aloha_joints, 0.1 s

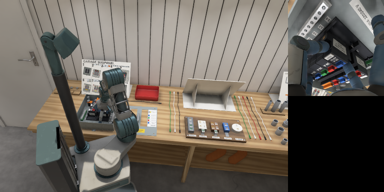R joints -35 -62 23 123 -4 17 -55, 127 490 868, -10 29 -95, -88 42 22, 47, tips 0 -32 156, 97 0 156, 0 35 157, -97 0 156. Torso joints 595. Base. Camera 23 -620 1939, 27 71 -65, 94 -35 1
[-0.609, -1.079, 0.395, 2.154, -0.069, 0.291, -0.958, 0.29, 0.000, -0.032, 0.156, 0.097, 0.000, 0.156, 0.000, 0.035, 0.157, -0.097, 0.000, 0.156, 0.595, 0.000, 0.000, 0.000]

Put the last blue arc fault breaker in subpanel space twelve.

[-0.614, -1.078, 0.387, 2.151, -0.067, 0.309, -0.954, 0.20, 0.000, -0.019, 0.151, 0.097, 0.000, 0.156, 0.000, 0.010, 0.147, -0.097, 0.000, 0.156, 0.595, 0.000, 0.000, 0.000]
